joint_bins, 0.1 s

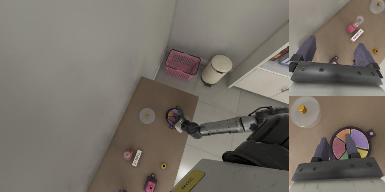R joints -19 46 -50 98 -59 -37 -74, 237 -295 55, 75 7 -65, 10 -100 0, 41. L joints -60 -6 9 134 47 -39 120, 147 207 217, 68 -30 -67, -40 -91 0, 94. Torso joints 659. Base. Head -39 69. Camera 203 -35 932, 28 -23 -93, -63 -78 0

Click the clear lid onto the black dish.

132 126 127 135 141 120 116 133 128 128 128 128 128 128 128 255 128 128 128 128 128 128
